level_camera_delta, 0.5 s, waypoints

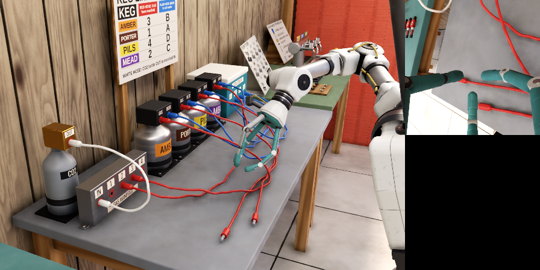R 109 506 1045, -56 67 -48, 51 74 44, 30, tips 0 -22 199, 18 11 200, -19 11 200. Base. Camera 643, 0 37 93, 100 0 0

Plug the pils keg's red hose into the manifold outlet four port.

R574546505508459493501t500500500i501501500m500500500 B500500500
